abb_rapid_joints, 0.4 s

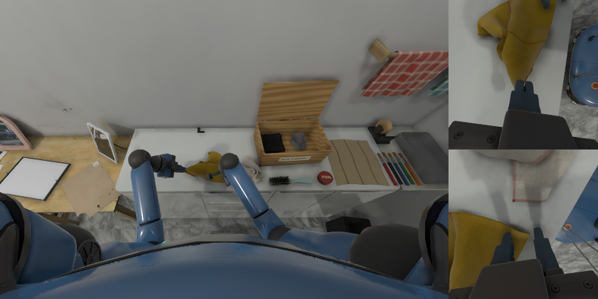R joints -31 4 95 0 -95 91, 424 -11 19, 6 4 -100, -87 -49 -7, 32. L joints 16 -4 113 31 -102 -101, 444 198 101, 23 -47 -85, -97 0 -26, 1. Torso joints 717. Base. Head 0 58. Camera 99 0 832, 53 0 -85, 0 -100 0
T_ROB_R: MoveAbsJ [-30.8,4.4,95.1,-0.1,-95.3,91.3], vmax, fine, tool0;
T_ROB_R: g_MoveTo 31.9;
T_ROB_L: MoveAbsJ [15.5,-3.7,113.4,31.4,-101.6,-100.8], vmax, fine, tool0;
T_ROB_L: g_MoveTo 1.5;
Set_torso [717.3];
Set_base [0.0,0.0,0.0];
Set_head [0.1,57.9];

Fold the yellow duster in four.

T_ROB_R: MoveAbsJ [-30.8,4.7,93.3,0.2,-94.3,90.8], vmax, fine, tool0;
T_ROB_L: MoveAbsJ [15.5,-3.6,113.3,31.4,-101.6,-100.8], vmax, fine, tool0;
T_ROB_L: g_MoveTo 3.5;
Set_base [0.0,0.1,0.0];
